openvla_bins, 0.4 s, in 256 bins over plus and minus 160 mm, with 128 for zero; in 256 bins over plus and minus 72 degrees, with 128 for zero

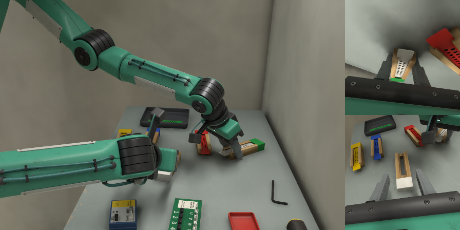R -25 104 874, 22 13 97, 97 10 -24, 54. L 172 101 1026, 41 71 57, -53 -32 78, 39. Camera 1304, 2 -93 -37

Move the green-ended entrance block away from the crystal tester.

128 128 128 128 128 128 126 128 128 129 128 128 128 125
